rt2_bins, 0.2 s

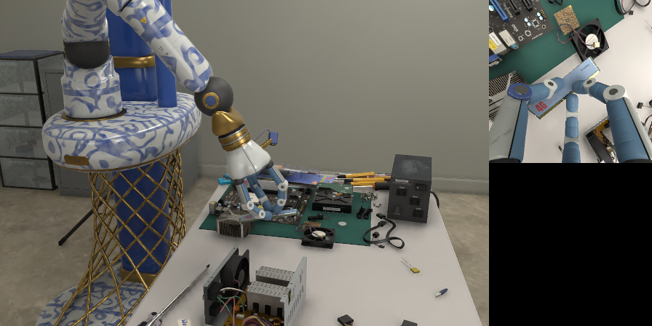R 287 495 73, -5 42 -90, 88 45 16, 14, tips 0 -18 146, 10 6 144, -12 10 145. Camera 1198 652 497, -92 -21 -33, -22 98 -1

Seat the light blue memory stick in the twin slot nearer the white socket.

0 104 106 128 128 133 124 255 128 130 127 127 127 127 130 127 126
